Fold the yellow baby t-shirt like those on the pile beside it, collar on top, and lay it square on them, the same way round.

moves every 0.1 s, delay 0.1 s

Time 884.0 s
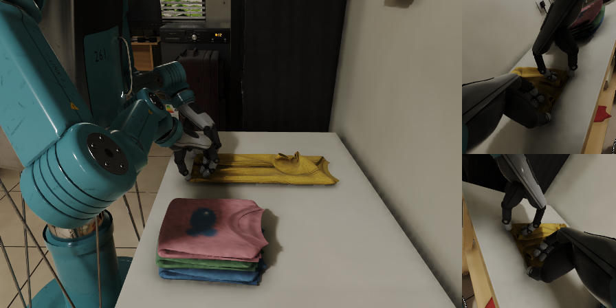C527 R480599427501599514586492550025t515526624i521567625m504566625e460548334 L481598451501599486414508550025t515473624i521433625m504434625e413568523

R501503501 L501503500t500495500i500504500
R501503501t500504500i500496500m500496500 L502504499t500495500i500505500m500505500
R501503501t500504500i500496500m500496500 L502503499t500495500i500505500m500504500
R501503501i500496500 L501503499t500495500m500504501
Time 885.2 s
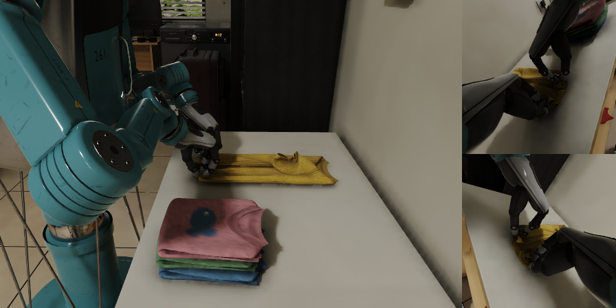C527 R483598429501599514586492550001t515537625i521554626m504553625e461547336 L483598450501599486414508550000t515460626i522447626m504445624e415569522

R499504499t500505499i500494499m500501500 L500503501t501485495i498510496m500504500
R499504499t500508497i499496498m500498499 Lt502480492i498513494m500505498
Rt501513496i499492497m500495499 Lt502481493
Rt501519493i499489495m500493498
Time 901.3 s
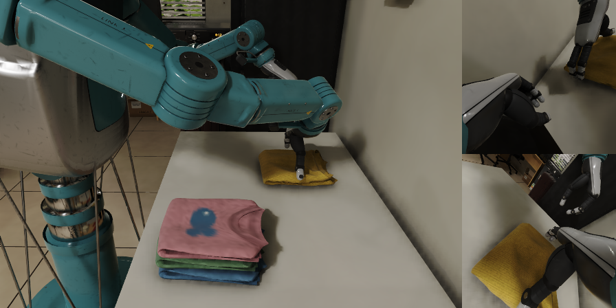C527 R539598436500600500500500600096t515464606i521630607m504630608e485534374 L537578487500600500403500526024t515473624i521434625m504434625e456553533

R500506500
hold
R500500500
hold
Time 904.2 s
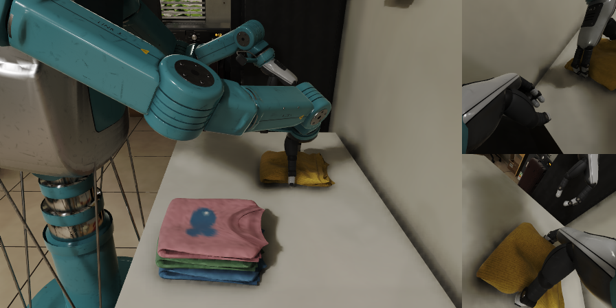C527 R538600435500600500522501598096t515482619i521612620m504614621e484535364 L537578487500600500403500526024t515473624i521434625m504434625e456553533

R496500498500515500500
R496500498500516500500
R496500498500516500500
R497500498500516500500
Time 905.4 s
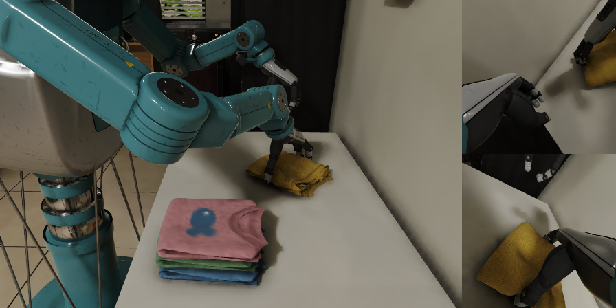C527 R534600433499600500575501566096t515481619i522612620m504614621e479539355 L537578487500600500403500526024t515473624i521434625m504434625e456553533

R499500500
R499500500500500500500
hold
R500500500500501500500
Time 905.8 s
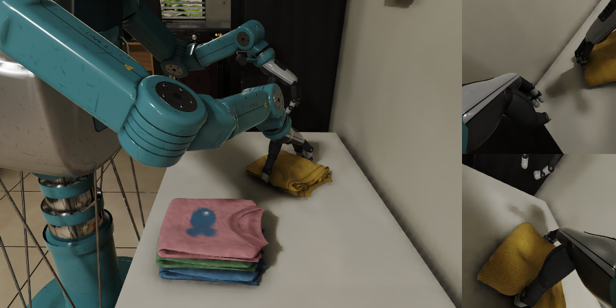C527 R534600433500600500577501564096t515481619i522612620m504614621e479539355 L537578487500600500403500526024t515473624i521434625m504434625e456553533

R499500499500503500500
R498499499501506500500
R498500498501509500500
R498500498500510499500
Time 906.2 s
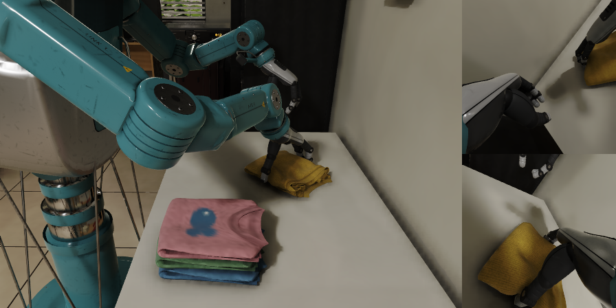C527 R533600432499600500581500559096t515481619i522612620m504614621e478541355 L537578487500600500403500526024t515473624i521434625m504434625e456553533

R498500499500510500500
R498500499500511500500
R498500499500512500500
R497500498500513500500
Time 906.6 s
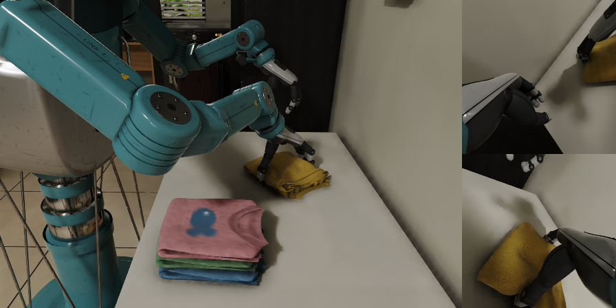C527 R532600432500600501589500545096t515481619i522612620m504614621e476544356 L537578487500600500403500526024t515473624i521434625m504434625e456553533

R497500498499513500500e499504504
R497500498499514500500
R497500498500515500500
R496500498500515500500
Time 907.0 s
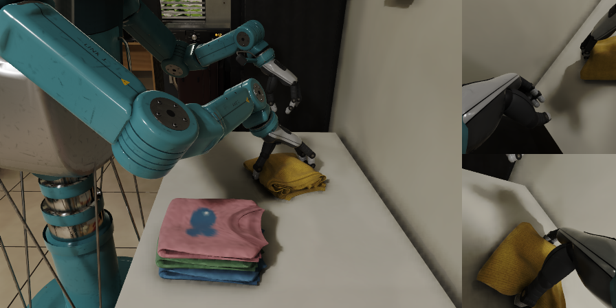C527 R531600431500600500597500526096t515481619i522612620m504614621e475546358 L537578487500600500403500526024t515473624i521434625m504434625e456553533

R496500498500515500500
R496500498500516500500
R497500498500516500500
R497500498499516500500
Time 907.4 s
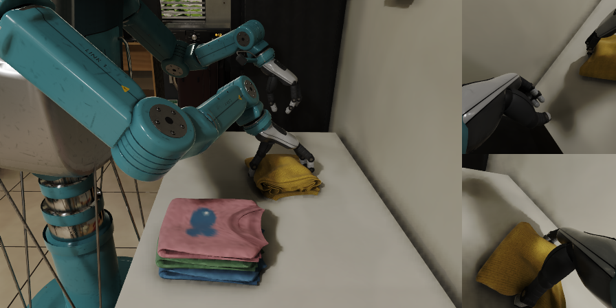C527 R529600430500600501600500502096t515481619i522612620m504614621e474549362 L537578487500600500403500526024t515473624i521434625m504434625e456553533

R496501498499516500500
R496501498499517500500e499503513
R496500498500517500500e499502513
R497500498500517500500e498503513
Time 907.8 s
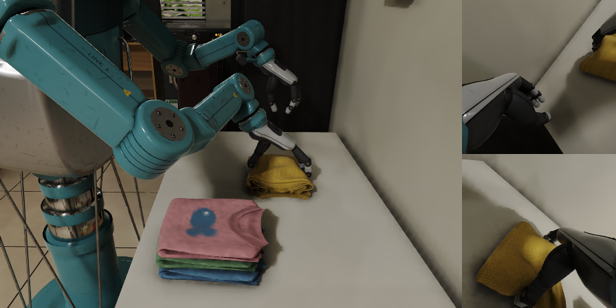C527 R528600429500600500597500477096t515481619i522612620m504614621e473551368 L537578487500600500403500526024t515473624i521434625m504434625e456553533

R496500497500517500500
R496500498500517500500
R496500498499517500500
R497500498499516500500
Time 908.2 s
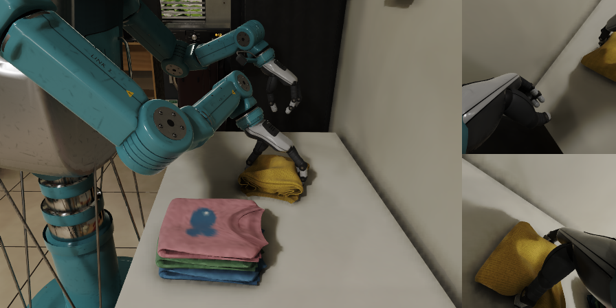C527 R526600428500600501588500453096t515481619i522612620m504614621e472553374 L537578487500600500403500526024t515473624i521434625m504434625e456553533

R497500498500516500500
R497500497500516500500
R496500498500515500500
R496500498499515500500e500498512
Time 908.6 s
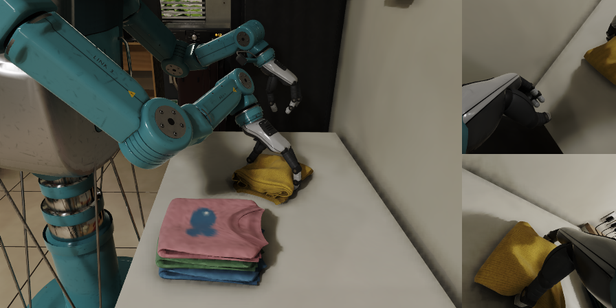C527 R525600427500600501575500433096t515481619i522612620m504614621e470553380 L537578487500600500403500526024t515473624i521434625m504434625e456553533

R497500498499515500500e504494511
R497500499500514500500e506493509
R497500498500514500500e506493507
R497500498500513500500
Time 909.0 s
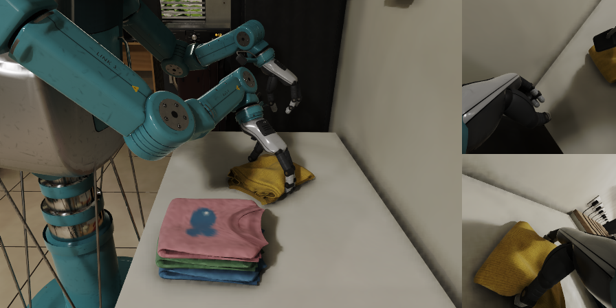C527 R523600426500600500558500419096t515481619i522612620m504614621e472551384 L537578487500600500403500526024t515473624i521434625m504434625e456553533

R498500499500512500500
R497500499500511501500e501497508
R498500499500510500500e511487502
R498500498500510500500e514484500
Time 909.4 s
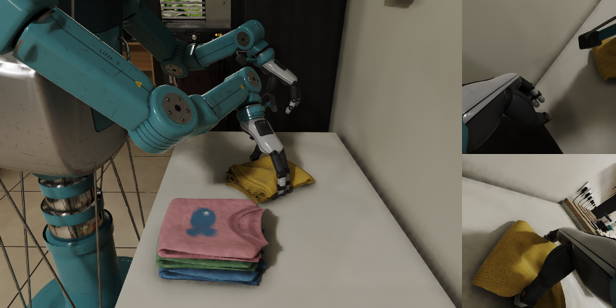C527 R522600426500600500543501410096t515481619i522612620m504614621e474548386 L537578487500600500403500526024t515473624i521434625m504434625e456553533

R499500498500509500500e511486501
R499500499500508501500e508489503
R500499500500505500500
R500500500
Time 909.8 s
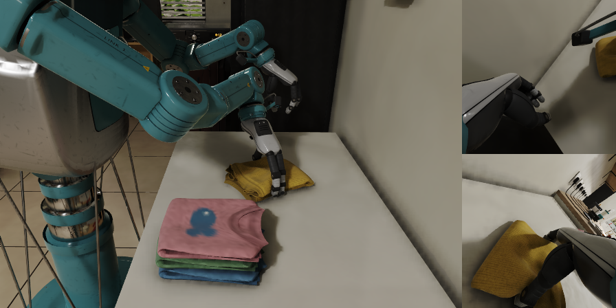C527 R522600425500600500531500405096t515481619i522612620m504613621e478544387 L537578487500600500403500526024t515473624i521434625m504434625e456553533

hold
hold
hold
Rt500495498i500505497m500504497e503497499
Rt500488493i500513491m500511492
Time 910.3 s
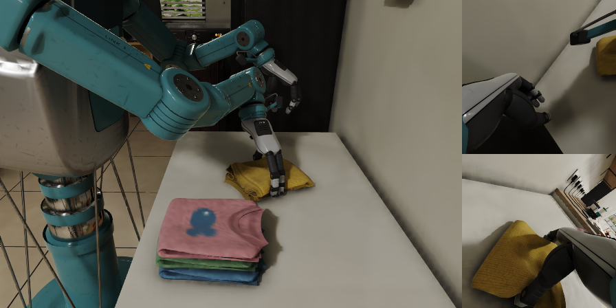C527 R522600425500600500531500405096t515481619i522612620m504614621e478543387 L537578487500600500403500526024t515473624i521434625m504434625e456553533

Rt500484488i500516488m500512491
Rt501487489i500513489m500511492
Rt499493493m500508494
Rt500498496m500505496
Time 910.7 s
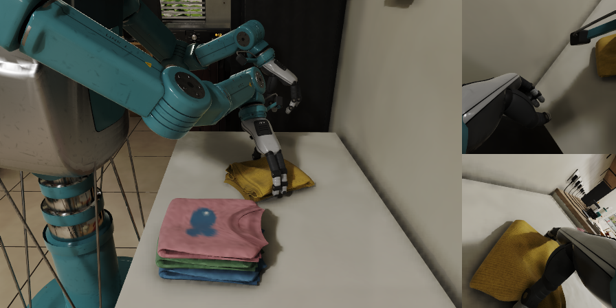C527 R522600425500600500531500405096t516465608i522628608m504627611e478543387 L537578487500600500403500526024t515473624i521434625m504434625e456553533

hold
hold
Re503496499
hold
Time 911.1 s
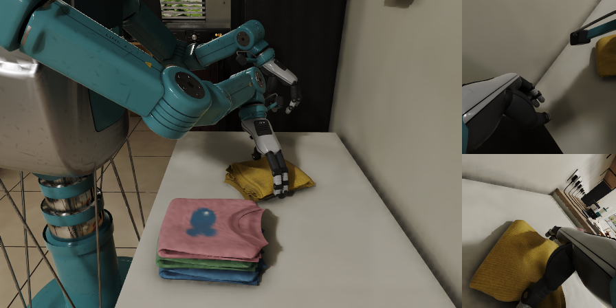C527 R522600425500600500531500405096t515464606i522629607m504630608e479542387 L537578487500600500403500526024t515473624i521434625m504434625e456553533

R500499500500500501500
R500499500e504495499
R501497500500499500500e506493497
R502494499e506492496
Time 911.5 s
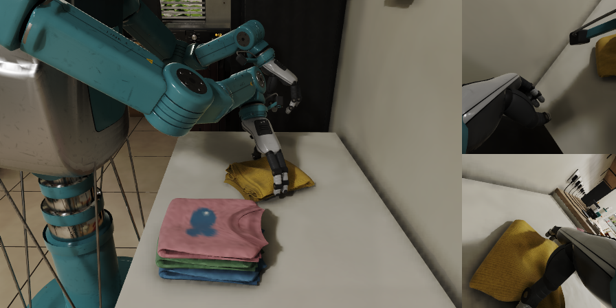C527 R522599425500600500531500405096t516464606i522629607m504630608e481540386 L537578487500600500403500526024t515473624i521434625m504434625e456553533

R502489499500497500500e507490495
R503484499500496500500e509486493
R503483499500495501500e511484492
R503483499500494501500e511482491
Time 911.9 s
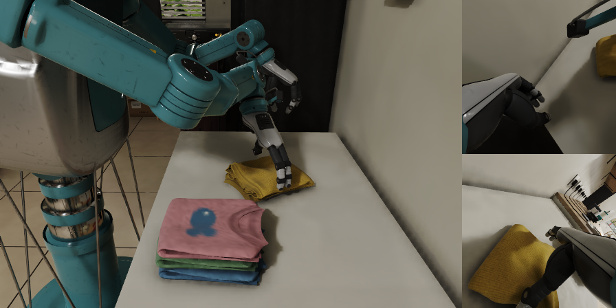C527 R523594425500600500535500406096t515464606i522629607m504630608e484535383 L537578487500600500403500526024t515473624i521434625m504434625e456553533

R503483500500493500500e510481492
R503483499500493500500e509481492
R502484499500495500500e508483493
R501486499500496500500e506486495
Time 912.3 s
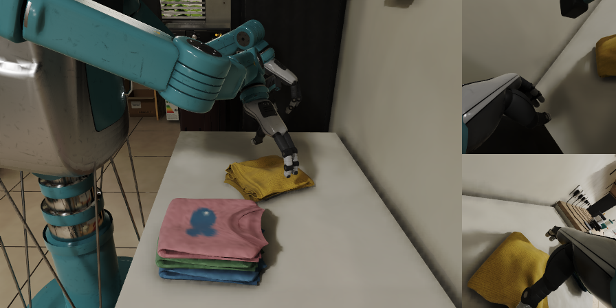C527 R524587424500600500544500410096t515464606i522629607m504630608e488527380 L537578487500600500403500526024t515473624i521434625m504434625e456553533

R501492500
R501497500500499501500
hold
hold
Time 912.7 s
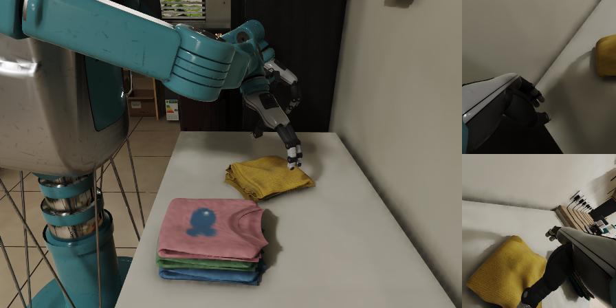C527 R524584424499600500547500412096t515464606i522629607m504630608e489525379 L537578487500600500403500526024t515473624i521434625m504434625e456552533

R501500499500497500500t500502503i499498503m500497503
R502500499500494500500t500508507i499492507m500491507e503493495
R503500498500492500500t500511510i500488510m500488510
R504499498500491500500t500510508i500487509m500488509e504490492 L500500500500499500500
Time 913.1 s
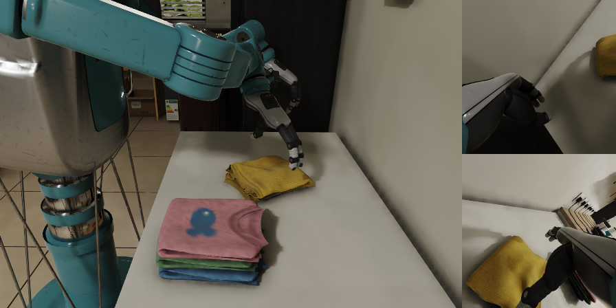C527 R525584424499600500552500415096t515468610i521625611m504625613e490523377 L537578487500600500403500526024t515473624i521434625m504434625e456553533

R504499497500490500500t500508505i500488508m500488508e503491491
R504500497500490500500t500506503i500489507m500487507e502494491 L500500499
R504500498500489500500t500504502i500490506m500488505
R505500498500489500500t500504502i500490505m500488503 L500501498
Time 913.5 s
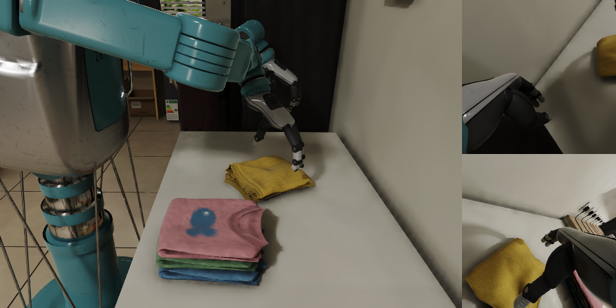C527 R527584423499600500564500423096t515478617i521611621m504610623e491520373 L537578487500600500403500525024t515473624i521434625m504434625e456553532

R505499498500488500500t500505503i500489503m500490501 L500500498500499500500
R505499497500487500500t500508505i500490502m500489501 L500500498
R505499497500487500500t500507504i500491500m500487500 L500500497
R505500497501487500500t500510503i500490500m500488500 L500500497
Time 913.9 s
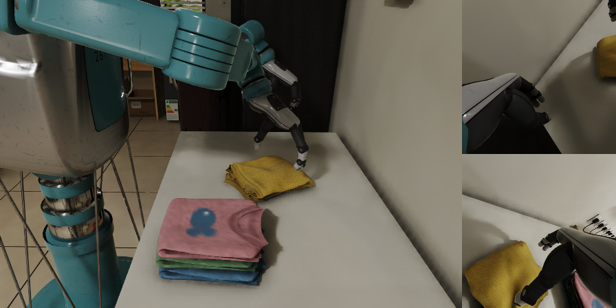C527 R529583422500600499577500437096t515485622i521598625m504596625e491518369 L537578486500600500403500524024t515473624i521434625m504434625e457553532

R506500498501486499500t500512502i500488500m500488500 L500500497
R506500498500485499500i500487500m500488500 L499500497500499500500
R506500498500485500500t500511500i500488500m500488500 L499501497
R506500498500485500500t500512500i500488500m500488500 L500501496500499501500
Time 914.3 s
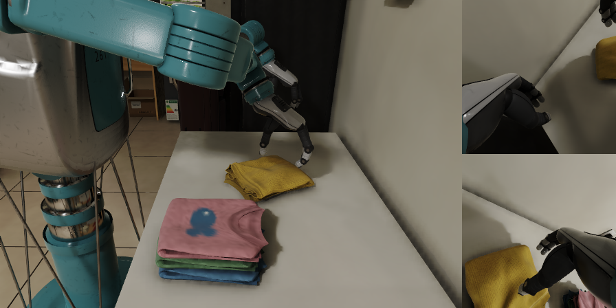C527 R531583421500600500589500455069t515497624i521583625m504581625e491517363 L536578485500600500403500523024t515473624i521434625m504434625e457553531

R506500499500485500500t500512500i500488500m500488500 L500501495499498501500
R506499499500485500500t500512500i500489500m500495500 L500500494499497501500
R506499499500485500500t500512500i500495500m500496500 L499500492499495501500
R506500499501484500500t500512500i500497500m500498500 L499500490499494501500
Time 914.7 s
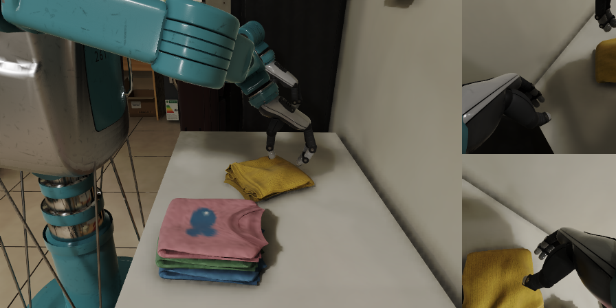C527 R534583420500600499597500476043t515512624i521569625m504569625e490515357 L536579483499600499402499520024t515473624i521434625m504434625e458554528

R506501499501484500500t500511500 L499501487498494501500
R506500500501485501500t500501500i500498500 L500501484498495501500
R506500500501486502500t500505499i500495499m500497499 L499501483499495502500
R507501499502486502500t500504500i500499500m499500500 L499501482499494502500
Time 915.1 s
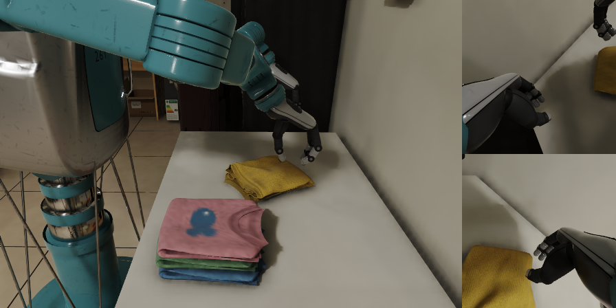C527 R536583420499600500600501499031t515521624i521567625m504567625e489514353 L536579476497600496401498511024t515473624i521434625m504434625e460556523

R506501500502486502500i500499500m500499500 L499502481498494502500
R506501500502486502500t500509498i500496499m500498499e499494493 L498502481498494501500
R506502500502486502500t499500500i500501500m500501500e500494495 L498502483499494501500
R506502501502487501500t499500500i500502500 L499502483499495501500
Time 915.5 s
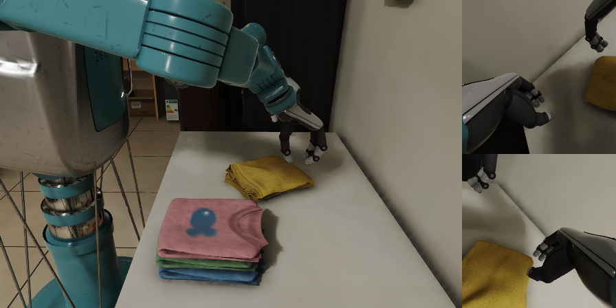C527 R539584420496600502598504521021t516528624i521564625m504565625e489512350 L535580468495600494400495502024t515473624i521434625m504434625e462558516

R506503500502487501500t500497501m500502501 L499503483499495501500
R506502500501487502500 L498504483498494500500
R505502501501488502500 L498505483498494500500
R505502502502488502500 L498506483499495501500
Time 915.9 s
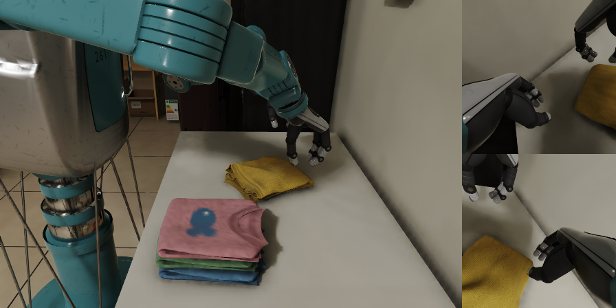C527 R541585420493600503592505539026t515526624i521567625m504567625e489511349 L534581461495599491400494494024t515473624i521434625m504434625e462560509

R505503501502489501500 L498506484499495501500
R505503501501489501500 L499506484499495500500e503498493
R504503501501489501500 L498507485499495500500e506495498
R504502501501490501500 L499506486499496500500e508495500
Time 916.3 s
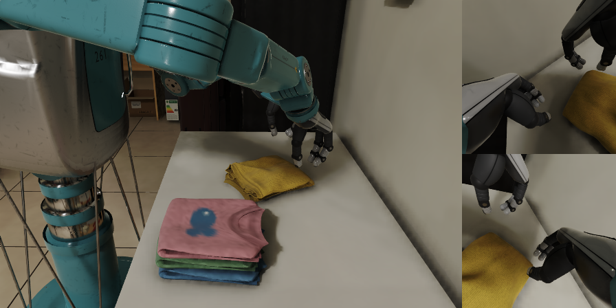C527 R543586421490599504584506554026t515526624i521567625m504567625e489511350 L534584454495599489401493486024t515473624i521434625m504434625e464559505

R504503501501491502500 L498506486499496500500e507496498
R504502501501492502500 L499506487499496500500e504498495
R503502502501493501500 L499505488499497500500
R502502501500494500500 L498505490499497500500
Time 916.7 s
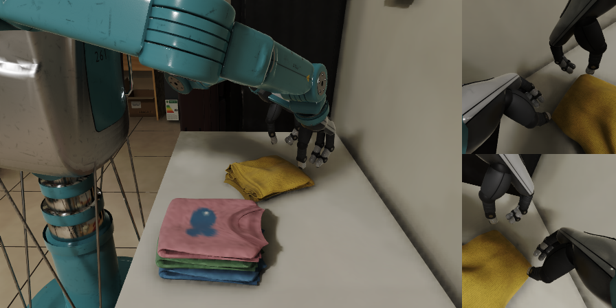C527 R545587421487599504576507565026t515526624i521567625m504567625e489513352 L533587448495599488402493481024t515473624i521434625m504434625e466558503

R501501501500496500500 L499503493
hold
R500500500
hold
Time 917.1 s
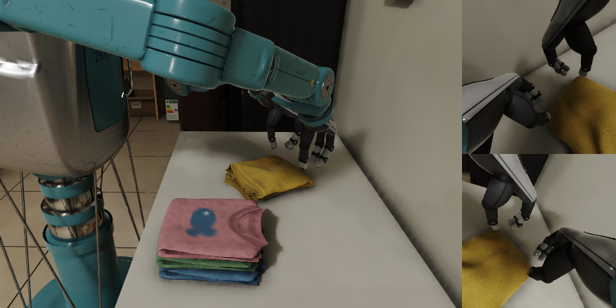C527 R545588422487599503572507569026t515526624i521567625m504567625e489514353 L533587446496599487403493479024t515473624i521434625m504434625e465558501

hold
R500503500 L500503501
R500506500 L500505501
R500508501 L500508500
R500508501 L500509500
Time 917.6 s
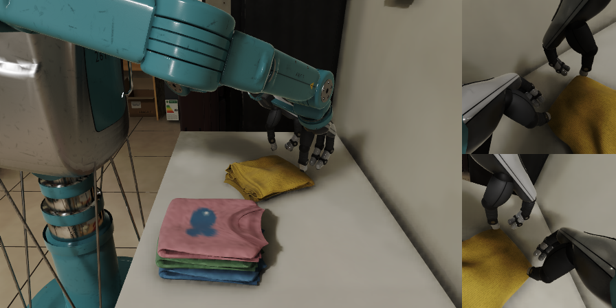C527 R545590422487599503573507568026t515526624i521567625m504567625e489515353 L533590446496599487403493479024t515473624i521434625m504434625e465559501

R500509501 L500509500
R501510500 L500509500
R501510500e500503504 L500510500500500501500
R500509500 L500509500
